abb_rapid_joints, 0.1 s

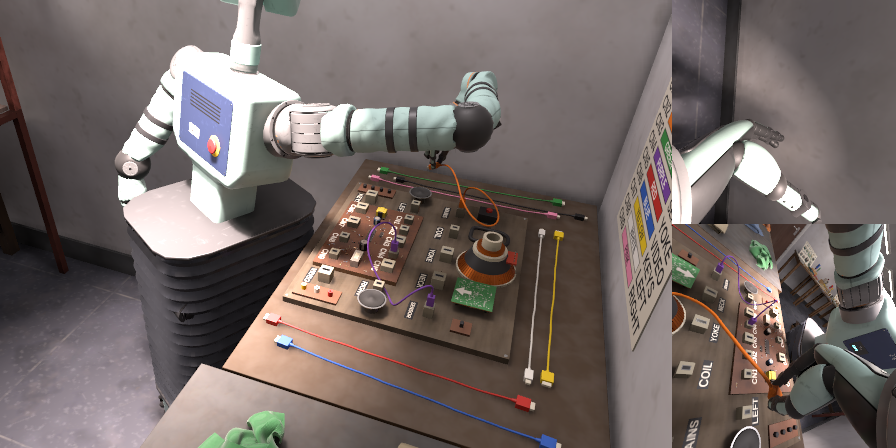R joints 92 79 -78 100 -97 132 2, 410 -291 973, 2 9 -100, -99 16 -1, 4, tips 9 24 105, 16 45 106, 5 38 53. L joints -31 15 -38 53 23 100 99, 53 303 590, 94 1 35, -27 -61 74, 81, tips 13 10 103, 18 -89 104, 3 -90 105. Torso joints 197. Base. Camera -553 -1070 1613, 53 63 -56, 78 -62 4
T_ROB_R: MoveAbsJ [91.9,78.8,-78.5,99.5,-97.1,131.5,2.3], vmax, fine, tool0;
T_ROB_R: g_MoveTo 4.4;
T_ROB_R: Set_thumb [9.0,24.3,104.6];
T_ROB_R: Set_index [16.0,45.1,105.9];
T_ROB_R: Set_middle [5.2,37.6,53.1];
T_ROB_L: MoveAbsJ [-31.2,14.9,-38.2,52.8,22.7,99.7,99.2], vmax, fine, tool0;
T_ROB_L: g_MoveTo 80.6;
T_ROB_L: Set_thumb [12.7,10.4,103.3];
T_ROB_L: Set_index [17.8,-89.1,104.2];
T_ROB_L: Set_middle [3.4,-89.6,105.2];
Set_torso [197.4];
Set_base [0.0,0.0,0.0];

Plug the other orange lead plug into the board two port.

T_ROB_R: MoveAbsJ [92.3,84.8,-77.6,104.2,-96.9,133.9,15.8], vmax, fine, tool0;
T_ROB_R: g_MoveTo 0.0;
T_ROB_R: Set_thumb [12.8,40.2,100.3];
T_ROB_R: Set_index [16.4,29.6,99.0];
T_ROB_R: Set_middle [5.2,36.8,53.7];
T_ROB_L: Set_thumb [12.7,10.2,103.3];
T_ROB_L: Set_index [17.8,-89.0,104.3];
T_ROB_L: Set_middle [3.4,-89.4,105.3];
Set_base [-0.1,0.0,0.0];
